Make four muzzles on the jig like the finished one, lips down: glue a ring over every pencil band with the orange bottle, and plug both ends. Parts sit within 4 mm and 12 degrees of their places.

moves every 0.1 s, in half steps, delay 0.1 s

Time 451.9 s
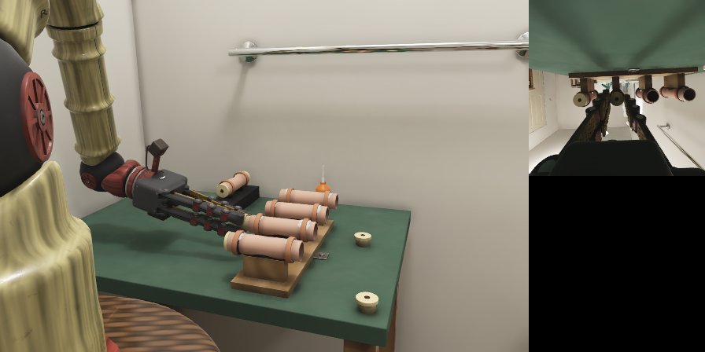C515 R486567433590524464537499593028e433458409

R538502482
R535502484
hold
hold
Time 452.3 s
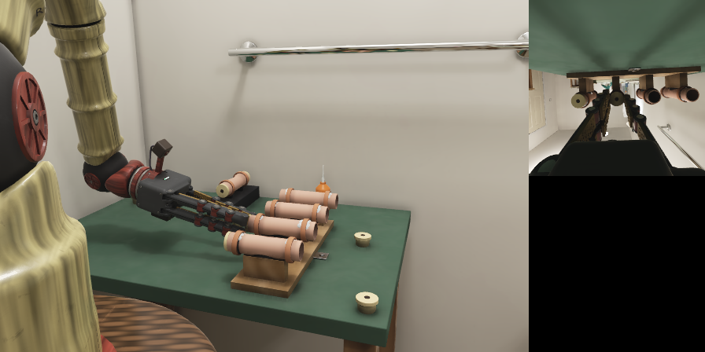C515 R487567432590525464537499593028e435457409

hold
R517500493
R505498497497498499516
R502498496
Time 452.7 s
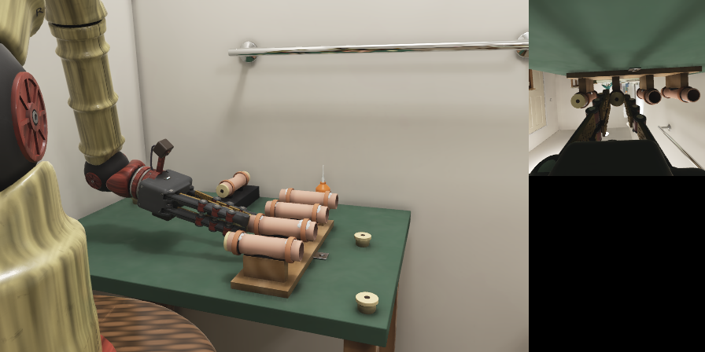C515 R488567432590525464537499593028e435457409

hold
R505498497499500498500
hold
hold
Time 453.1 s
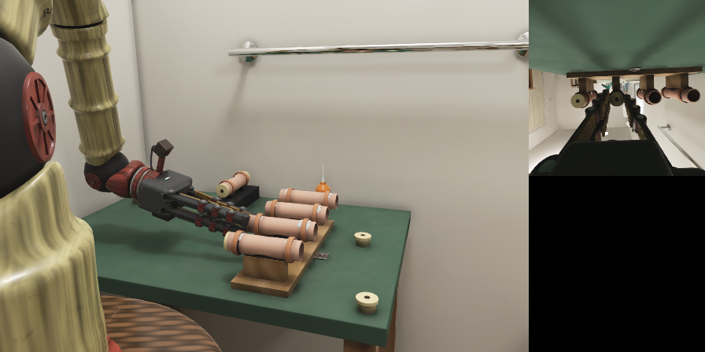C515 R488567432590524464537500593031e435457409

hold
hold
R499496498
R494492501
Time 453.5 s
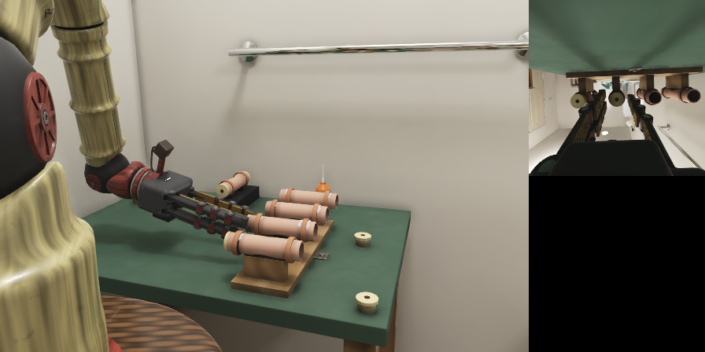C515 R488568432590524464537500593044e434458409

R483488507501500502500
R464484526503500510500
R447484547508500518500
R430484574514500531500
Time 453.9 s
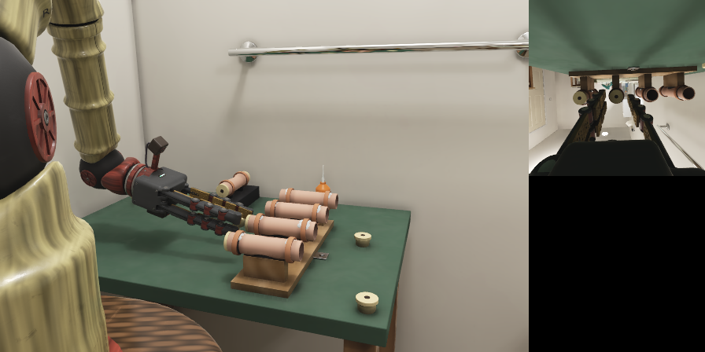C515 R485566433590525464537500593044e432456408

R419486591518500543500
R416488605521500552500
R416492610522500557500
R415492612523500559500
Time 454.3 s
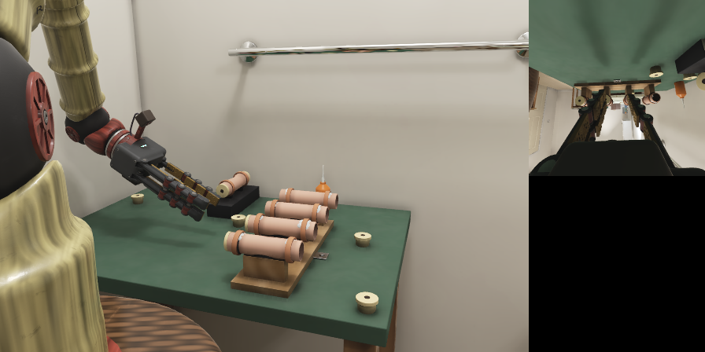C515 R468564452579553469537500593044e430449405

R415494612524500558500
R417496611525500559500
R419498610525500559500
R420498612525498559500
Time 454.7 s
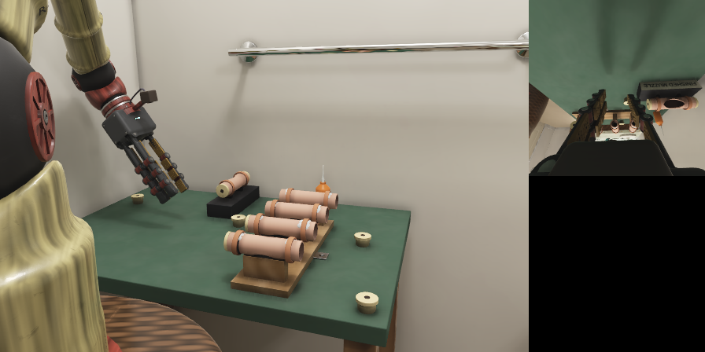C515 R452563472555580477538500593044e432445405

R420500609524498558500
R423504606523500556500
R429510597521500552500
R447516575518500543500
